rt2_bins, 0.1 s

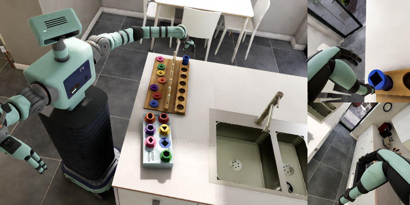R 313 -464 503, 0 0 -100, 100 0 0, 81, tips 13 -10 103, 18 89 104, 3 90 105. L 412 754 138, 0 0 -100, -63 -78 1, 60, tips 12 -3 105, 21 -75 105, 6 -76 105. Base. Camera 728 -578 1160, -24 59 -77, 89 46 8

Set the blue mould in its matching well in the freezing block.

0 128 128 128 128 128 128 0 128 128 128 128 128 128 128 128 128 128 129 126 128 128 128 65 128 128 128 128 128 128 128 128 128 128 128 128
